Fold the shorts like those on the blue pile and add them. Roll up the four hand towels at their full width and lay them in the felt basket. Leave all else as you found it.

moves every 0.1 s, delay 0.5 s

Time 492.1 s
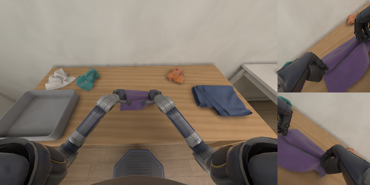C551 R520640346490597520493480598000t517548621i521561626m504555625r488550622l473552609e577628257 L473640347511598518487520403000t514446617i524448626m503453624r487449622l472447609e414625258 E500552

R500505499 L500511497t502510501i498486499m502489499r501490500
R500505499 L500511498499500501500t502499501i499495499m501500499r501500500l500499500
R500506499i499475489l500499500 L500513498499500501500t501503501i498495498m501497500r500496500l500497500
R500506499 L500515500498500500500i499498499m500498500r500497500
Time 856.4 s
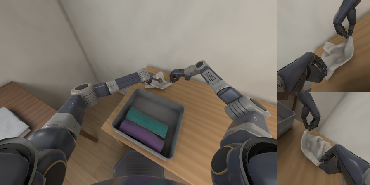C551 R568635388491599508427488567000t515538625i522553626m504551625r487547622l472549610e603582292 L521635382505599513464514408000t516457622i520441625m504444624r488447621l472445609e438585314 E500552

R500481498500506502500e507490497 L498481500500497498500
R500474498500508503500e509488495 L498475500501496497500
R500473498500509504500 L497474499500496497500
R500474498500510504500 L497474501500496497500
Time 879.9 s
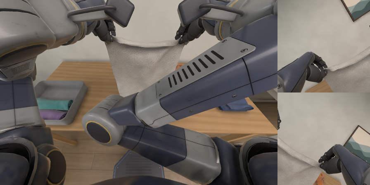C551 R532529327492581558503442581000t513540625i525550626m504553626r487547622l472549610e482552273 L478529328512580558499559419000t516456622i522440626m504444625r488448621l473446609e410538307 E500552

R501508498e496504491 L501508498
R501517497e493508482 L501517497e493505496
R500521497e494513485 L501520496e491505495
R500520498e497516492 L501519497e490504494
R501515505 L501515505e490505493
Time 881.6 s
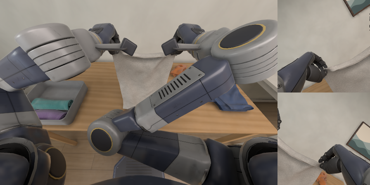C551 R532544338492581558503442581000t513540625i525550626m504553626r487547622l472549610e481564271 L478544340512581558499558419000t516456622i522440626m504444625r488448621l473446609e400545302 E500552

R502515515 L501515515
R502515515 L502515515
R501515515 L501515515
R501515514 L501515514
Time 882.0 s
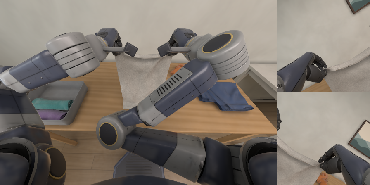C551 R532550346492581558503442581000t513540625i525550626m504553626r487547622l472549610e484571273 L479550348512581558499558419000t516456622i522440626m504444625r488448621l473446609e398550302 E500552

R501515514 L501515514
R502515515 L502515515
R502516515e504508502 L502515515
R501516515 L501515515e500508499
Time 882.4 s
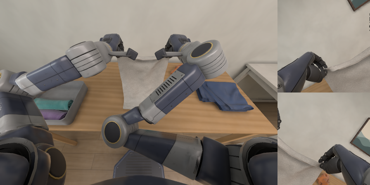C551 R533557354492581558503442581000t513540625i525550626m504553626r487547622l472549610e485576275 L479557355512581558499558419000t516456622i522440626m504444625r488448621l473446609e398557302 E500552

R501515515 L501515515e500507499
R502515514 L501514515
R501515514 L502515514
R501516515 L502515514
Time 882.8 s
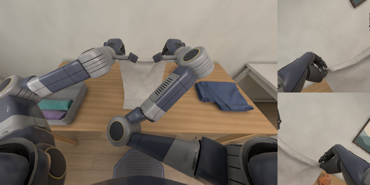C551 R533564361492581558503442581000t513540625i525550626m504553626r487547622l472549610e488582276 L479564363512581558499558419000t516456622i522440626m504444625r488448621l473446609e398563302 E500552

R501515515 L501515515
R502515515 L501515515
R501515515 L501515515e503507501
R501515515 L501515515e503507501
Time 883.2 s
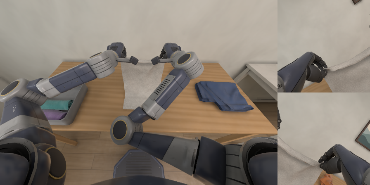C551 R533570368492581558503442581000t513540625i525550626m504553626r487547622l472549610e490586276 L479570369512581558499558419000t516456622i522440626m504444625r488448621l473446609e399567302 E500552

R501515514 L501515515e505507502
R501515514 L501515514e505507502
R501514514 L501513513
R502509508 L501508508
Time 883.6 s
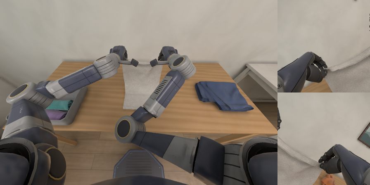C551 R533578376492581558503442581000t513540625i525550626m504553626r487547622l472549610e492590277 L479578377512581558499558419000t516456622i522440626m504444625r488448621l473446609e400572302 E500552

Re500499501
hold
R500498498
hold
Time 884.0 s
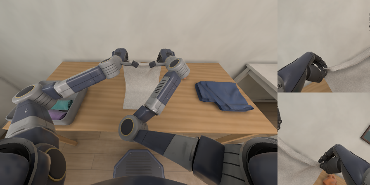C551 R533585383492581558503442581000t513540625i525550626m504553626r487547622l472549610e495593279 L479585384512581558499558419000t516456622i522440626m504444625r488448621l473446609e401574302 E500552

hold
R501499500 L501499500
R500499500 L501499500
hold
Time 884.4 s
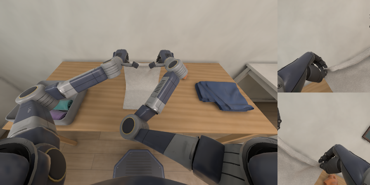C551 R533587385492581558503442581000t513540625i525550626m504553626r487547622l472549610e495593280 L479587386512581558499558419000t516456622i522440626m504444625r488448621l473446609e402575302 E500552

hold
hold
R501499499
Re507509502
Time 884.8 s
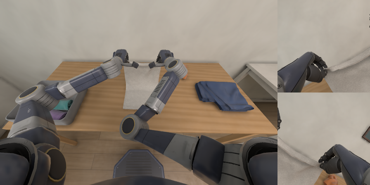C551 R533587385492581558503442581000t513540625i525550626m504553626r487547622l472549610e495593280 L479587386512581558499558419000t516456622i522440626m504444625r488448621l473446609e402575302 E500552

Re518523503
R502500499e525530503
Re528529503
Re529527503
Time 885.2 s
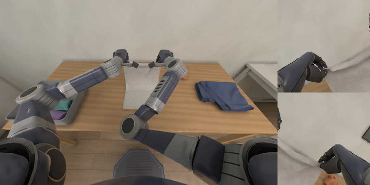C551 R533587385492581558503442581000t513540625i525550626m504553626r487547622l472549610e495593280 L479587387512581558499559419000t516456622i522440626m504444625r488448621l473446609e402575303 E500552

Re530524503
Re531521503
Re531518504
Re530516504
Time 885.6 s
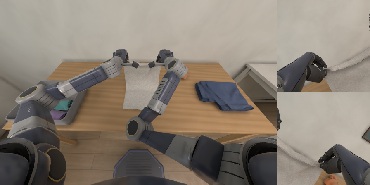C551 R533587385492581558503442581000t513540625i525550626m504553626r487547622l472549610e502601280 L479587387512581558499559419000t516456622i522440626m504444625r488448621l473446609e402575303 E500552

Re529513504
Re529511504
Re529509503
Re523506503
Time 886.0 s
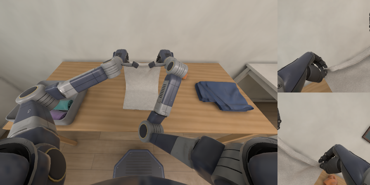C551 R533587385492581558503442581000t513540625i525550626m504553626r487547622l472549610e515612281 L479587387512581558499559419000t516456622i522440626m504444625r488448621l473446609e402575302 E500552

hold
hold
hold
hold
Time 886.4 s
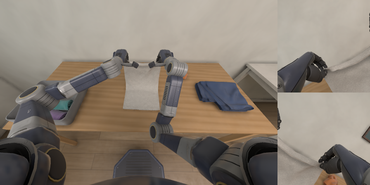C551 R533587385492581558503442581000t513540625i525550626m504553626r487547622l472549610e528618283 L479587387512581558499559419000t516456622i522440626m504444625r488448621l473446609e402575302 E500552

hold
hold
hold
hold
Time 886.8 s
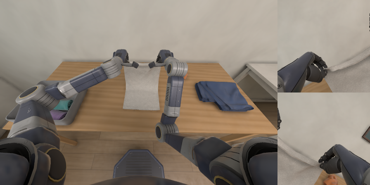C551 R533587385492581558503442581000t513540625i525550626m504553626r487547622l472549610e533619283 L479587387512581558499558419000t516456622i522440626m504444625r488448621l473446609e402575302 E500552

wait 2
R501497499501500500500e507501502
R501494500e514501504
R501493500501500501500e519501506
R500495500501500501500e523501506
Re526501505
R501502499e526501503
R501504498499500500500e523500502
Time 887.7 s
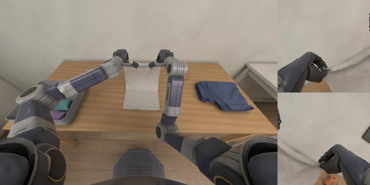C551 R533587386492580559503441581000t513540625i525550626m504553626r487547622l472549610e535619284 L479587387512581558499559419000t516456622i522440626m504444625r488448621l473446609e402575302 E500552

R501505498e518500501
R500504498499500500500e512500501
R500502498e506499501
hold
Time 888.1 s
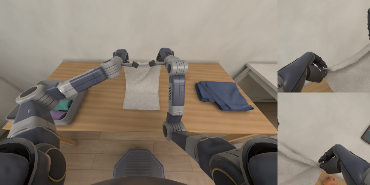C551 R533585386491580560503440580000t513540625i525550626m504553626r487547622l472549610e544620286 L479587387512581558499559419000t516456622i522440626m504444625r488448621l473446609e402575302 E500552

hold
hold
hold
hold
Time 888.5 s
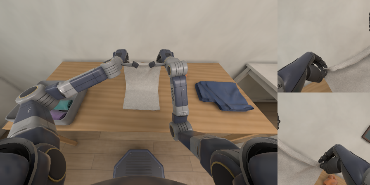C551 R533587386492581558503442581000t513540625i525550626m504553626r487547622l472549610e552620286 L479587387512581558499558419000t516456622i522440626m504444625r488448621l473446609e402575302 E500552

Re511498502
Re523496504
Re528494505
Re529491505
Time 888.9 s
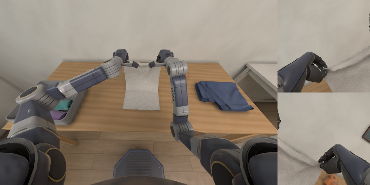C551 R533587386492581558503442581000t513540625i525550626m504553626r487547622l472549610e553620286 L479587387512581558499559419000t516456622i522440626m504444625r488448621l473446609e402575302 E500552

Re530489505
Re531487506
Re531485506
Re531482506
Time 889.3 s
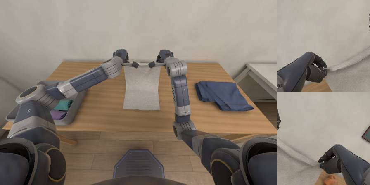C551 R533587386492581558503442581000t513540625i525550626m504553626r487547622l472549610e558620287 L479587387512581558499559419000t516456622i522440626m504444625r488448621l473446609e402575302 E500552

Re531479506
Re531477506
Re530474506
Re529470506
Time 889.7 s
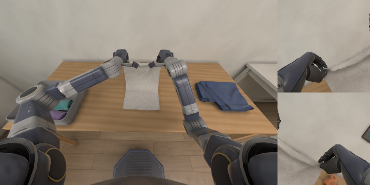C551 R533587386492581558503442581000t513540625i525550626m504553626r487547622l472549610e571615288 L479587387512581558499559419000t516456622i522440626m504444625r488448621l473446609e402575302 E500552

Re527467506
Re525464506
Re522462506
Re520460505
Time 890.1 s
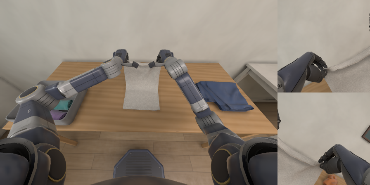C551 R533587386492581558503442581000t513540625i525550626m504553626r487547622l472549610e584607291 L479587387512581558499559419000t516456622i522440626m504444625r488448621l473446609e402575302 E500552

Re517458505
R501499499e510470503
hold
hold
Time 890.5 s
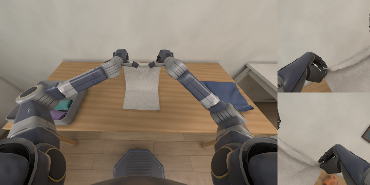C551 R533587386492581558503442581000t513540625i525550626m504553626r487547622l472549610e597593293 L479587387512581558499559419000t516456622i522440626m504444625r488448621l473446609e402575302 E500552

hold
hold
R499499498 L499499498
R499499497 L499499497 B502500500
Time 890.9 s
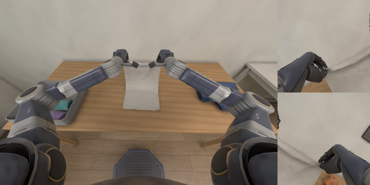C551 R533587386492581558503442581000t513540625i525550626m504553626r487547622l472549610e604577294 L479587387512581558499558419000t516456622i522440626m504444625r488448621l473446609e402575302 E500552

R499499495 L499499495 B504500499
R499499494 L499500494 B505499499
R498500493 L499500493 B507499499
R498499491 L499499490 B509499500
R499500489 L498499489 B510499499
